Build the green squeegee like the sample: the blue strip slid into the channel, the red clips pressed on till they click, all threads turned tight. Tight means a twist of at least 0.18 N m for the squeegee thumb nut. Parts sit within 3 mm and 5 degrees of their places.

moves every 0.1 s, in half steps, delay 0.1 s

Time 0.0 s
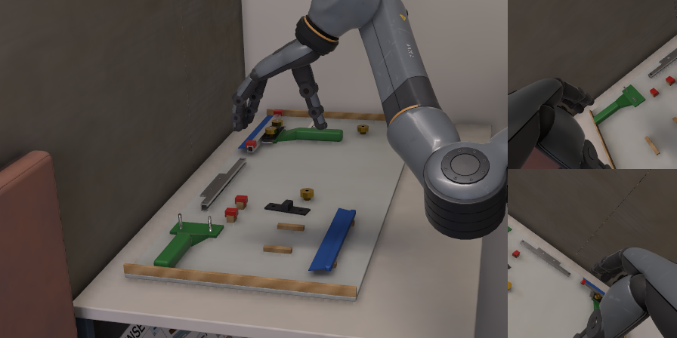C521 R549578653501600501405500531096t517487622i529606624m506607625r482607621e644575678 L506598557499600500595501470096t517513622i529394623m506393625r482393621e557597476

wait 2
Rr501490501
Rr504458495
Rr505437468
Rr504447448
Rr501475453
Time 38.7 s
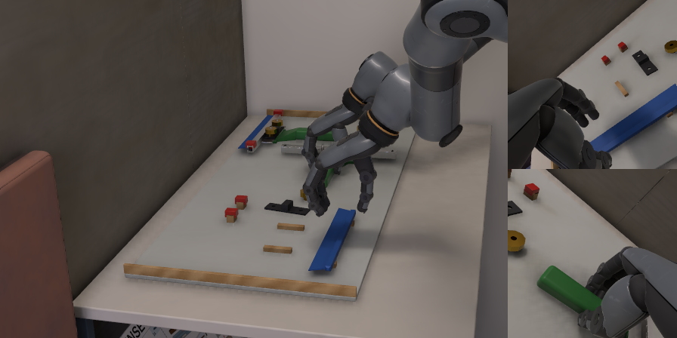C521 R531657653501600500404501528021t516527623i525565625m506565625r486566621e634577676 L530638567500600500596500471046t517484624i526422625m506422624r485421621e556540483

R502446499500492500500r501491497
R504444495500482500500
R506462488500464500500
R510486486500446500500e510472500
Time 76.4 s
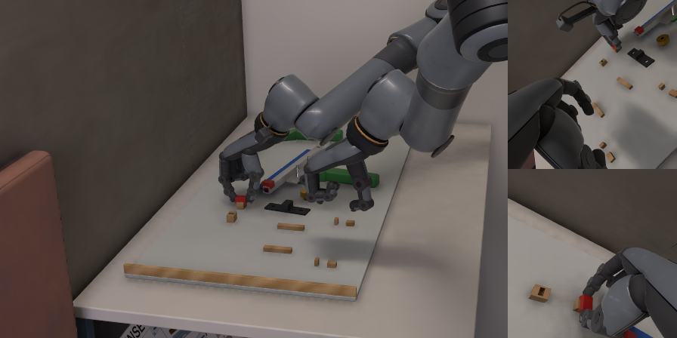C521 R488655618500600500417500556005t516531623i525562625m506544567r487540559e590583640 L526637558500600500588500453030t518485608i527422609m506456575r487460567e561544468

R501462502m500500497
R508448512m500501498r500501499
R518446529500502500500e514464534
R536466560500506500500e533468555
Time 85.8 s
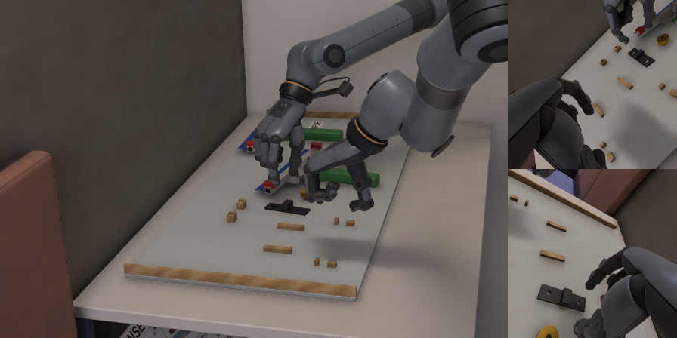C521 R507646618500600500433500426025t516518624i526575625m506543575r487540566e604573660 L526637558500600500588500453030t518485608i527422609m506456575r487460567e561544468

hold
hold
R503514486e499498498
R502530472498502501500e493506493
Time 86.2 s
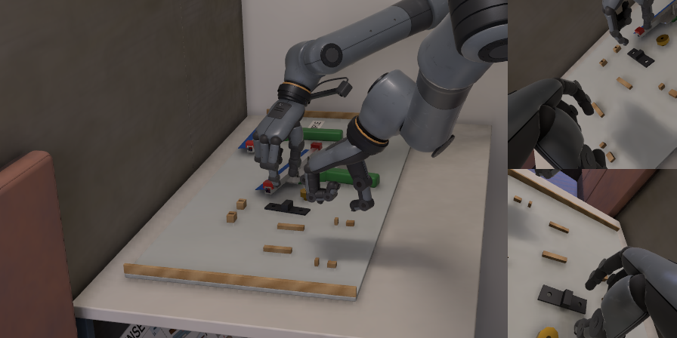C521 R507647617500600500433500426025t516518624i526575625m506543575r487540566e603573659 L526637558500600500588500453030t518485608i527422609m506456575r487460567e562544468

R501534473e492512491
R502534482e492512491
R502532492
R501530497
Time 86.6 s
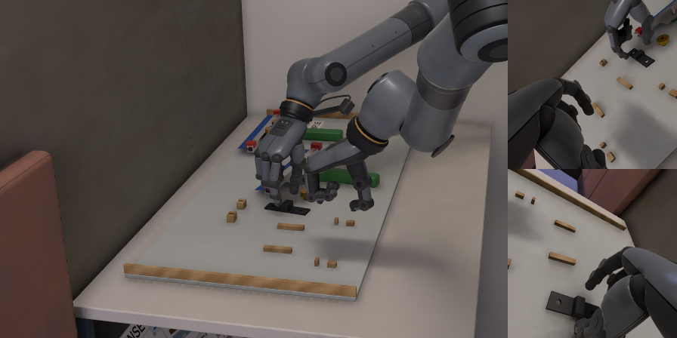C521 R508655613500600500432500426025t516518624i526575625m506543575r487540566e602575658 L526637558500600500588500453030t518485608i527422609m506456575r487460567e561544468

hold
R500504500
Rt501504499i500498500
Rt501506499i500496500
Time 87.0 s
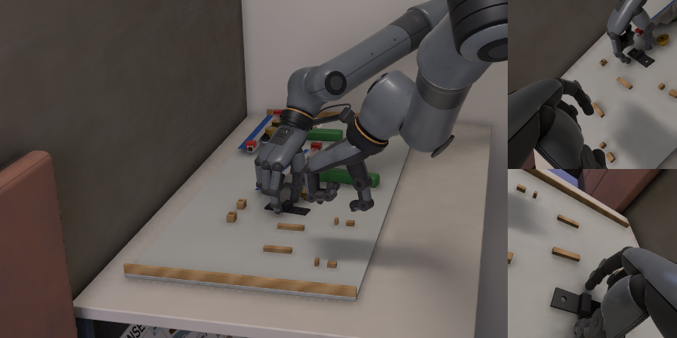C521 R508657613500600500432499426025t516518624i526575625m506543575r487540566e601577657 L526637558500600500588500453030t518485608i527422609m506456575r487460567e561544468

hold
Rt500504500i500496500
Rt500503500i500496500
R500498500i500496500
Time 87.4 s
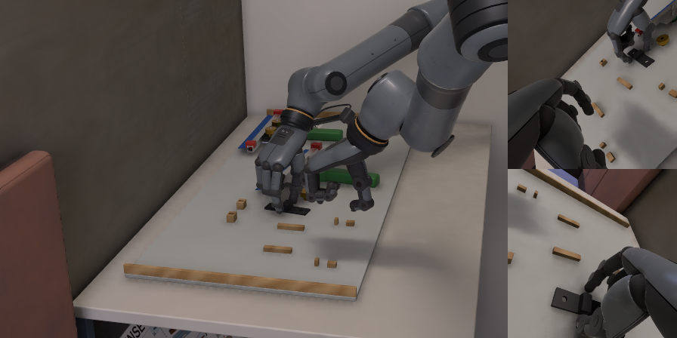C521 R508657613500600500432499426016t517524623i526570625m506543575r487540566e601577657 L526637558500600500588500453030t518485608i527422609m506456575r487460567e561544468

Rt500503500i500496500
Rt500503500i500496500
Rt500503500i500496500
Rt500503500i500496500
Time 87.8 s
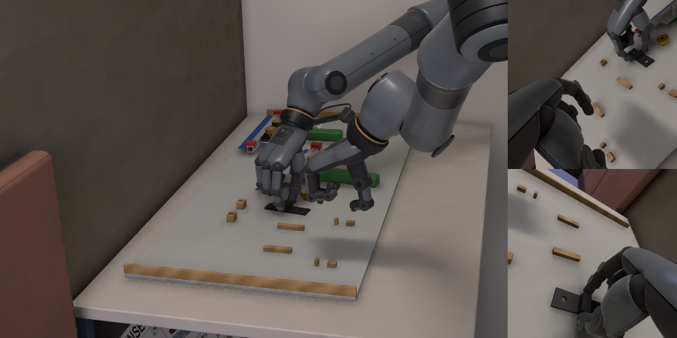C521 R508657613500600500432499426011t517527623i525566625m506543575r487540566e601577657 L526637558500600500588500453030t518485608i527422609m506456575r487460567e561544468

Rt500501500i500498500
Rt500506499i499494498m500500498r500500499
Rt501511497i499489496m500500497r500500497
Rt501512497i499489496
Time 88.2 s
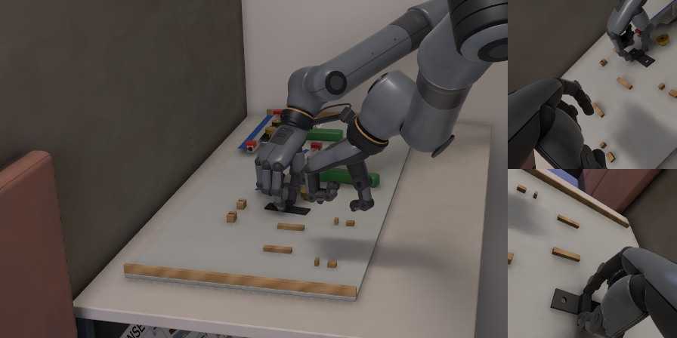C521 R508657613500600500432499426010t516527623i525564624m506544573r487540565e601577657 L526637558500600500588500453030t518485608i527422609m506456575r487460567e561544468

Rt502513497i499488497m500500497r500500497
Rm500500497r500500497
Rm500500497
Ri499488496m500500497r500500497
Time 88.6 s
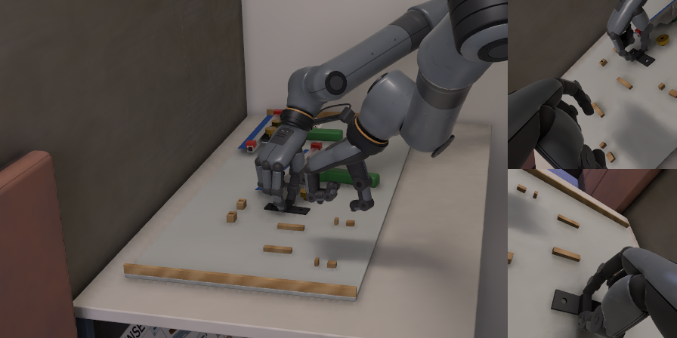C521 R508657613500600500432499426009t516528623i525564625m506544570r487540561e601577657 L526637558500600500588500453030t518485608i527422609m506456575r487460567e561544468

hold
R500498500m500500497r500501497
R500482500
R501462502m500500497r500501498
R502442506500504500500
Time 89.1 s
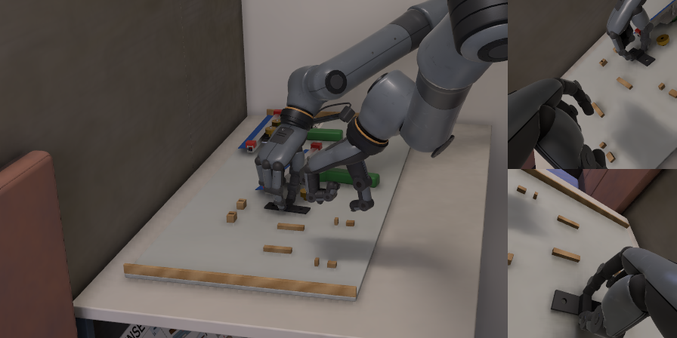C521 R508654613500600500432499426009t516528623i525563625m506544566r487541558e602575658 L526637558500600500588500453030t518485608i527422609m506456575r487460567e561544468

R504436512500514500500
R507456534502534499500t503513497m500501498r500501499e524448520
R510484554502554499500
R511496563500562500500
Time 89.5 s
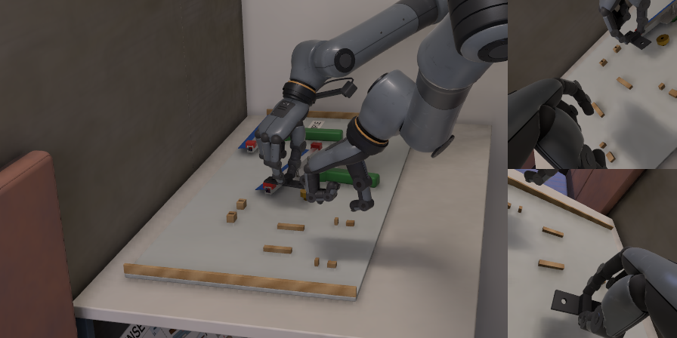C521 R508644618500600501420500440009t516528623i525563625m506544564r487542557e607564662 L526637558500600500588500453030t518485608i527422609m506456575r487460567e562544468

R513500564498564501500
R513502564498566501500
R513502561500566500500
R511500563500566500500
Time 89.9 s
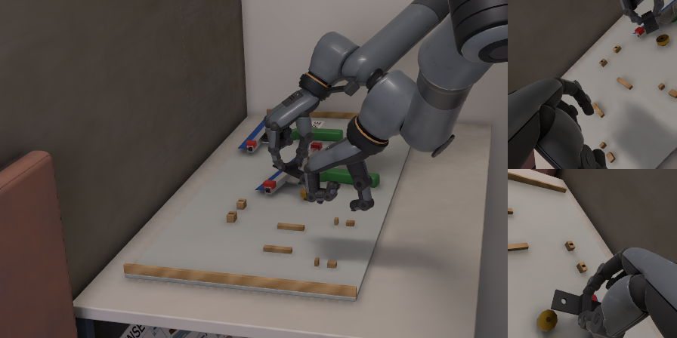C521 R511644631499600501402499479009t516528623i525563625m506545563r487542556e613562666 L526637558500600500588500453030t518485608i527422609m506456575r487460567e562544468

R509498562500564500500
R510500564500564500500
R511502563500564500500
R511500563500564500500e496500498
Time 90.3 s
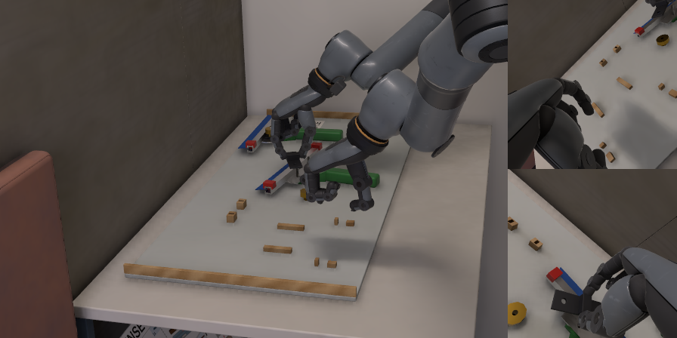C521 R514644647500600501406499534009t516528623i525563625m506545563r487542556e618566670 L526637558500600500588500453030t518485608i527422609m506456575r487460567e562544468

R510502561500562500500
R507508542502546499500
R504518524502528499500
R501512512t504513497r500501500
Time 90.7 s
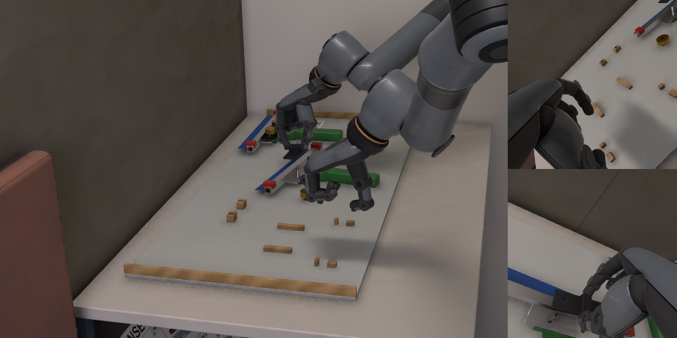C521 R516644657500600501425499566009t516528623i525563625m506545563r487542556e616566669 L526637558500600500588500453030t518485608i527422609m506456575r487460567e562544468

R501504504500502500500
hold
hold
hold
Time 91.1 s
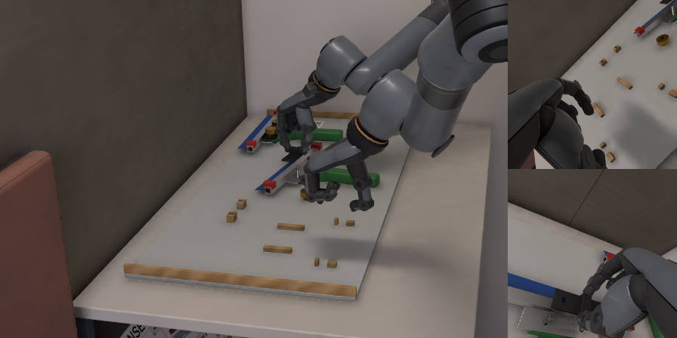C521 R516646659500600501429499570009t517528624i525564625m506545563r486543556e616568669 L526637558500600500588500453030t518485608i527422609m506456575r487460567e562544468

R502500496
R505500494
R507500493
R507500493
